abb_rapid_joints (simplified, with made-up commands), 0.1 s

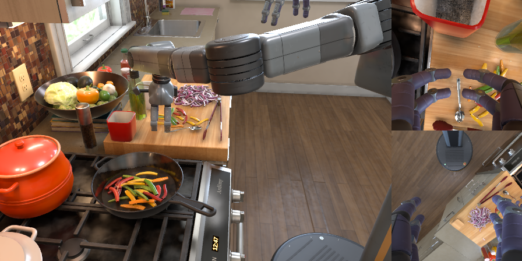R joints 112 32 -82 120 116 -97 1, 451 26 419, 0 0 -100, 0 100 0, 151, tips 22 -87 176, 22 87 176, -22 87 176, -22 -87 176. L joints 62 82 -76 89 -96 72 -27, 566 500 90, 8 3 -100, 82 -57 5, 22, tips 22 21 156, 22 -20 156, -22 -21 156, -22 20 156. Torso joints 796. Camera -280 1010 687, 66 -52 -53, -62 -78 -1
T_ROB_R: MoveAbsJ [112.2,32.1,-81.9,119.8,116.5,-97.3,0.7], v10, fine, tool0;
T_ROB_R: g_MoveTo 151.3;
T_ROB_R: Set_thumb [22.1,-87.4,176.0];
T_ROB_R: Set_index [22.1,87.2,176.1];
T_ROB_R: Set_middle [-22.1,87.2,176.1];
T_ROB_R: Set_ring [-22.1,-87.2,176.1];
T_ROB_L: MoveAbsJ [61.6,82.0,-75.9,89.1,-95.9,71.9,-27.4], v10, fine, tool0;
T_ROB_L: g_MoveTo 21.8;
T_ROB_L: Set_thumb [22.1,21.0,156.1];
T_ROB_L: Set_index [22.1,-20.0,155.5];
T_ROB_L: Set_middle [-22.1,-20.6,156.1];
T_ROB_L: Set_ring [-22.1,20.2,155.6];
Set_torso [796.3];

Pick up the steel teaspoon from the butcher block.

T_ROB_R: MoveAbsJ [112.2,32.0,-81.9,119.8,116.5,-97.3,0.7], v10, fine, tool0;
T_ROB_L: MoveAbsJ [60.4,82.0,-76.3,90.8,-96.4,69.6,-23.0], v150, fine, tool0;
T_ROB_L: g_MoveTo 21.5;
T_ROB_L: Set_thumb [22.1,21.0,156.2];
T_ROB_L: Set_index [22.1,-20.1,155.5];
T_ROB_L: Set_middle [-22.1,-20.5,155.5];
T_ROB_L: Set_ring [-22.1,21.0,155.4];
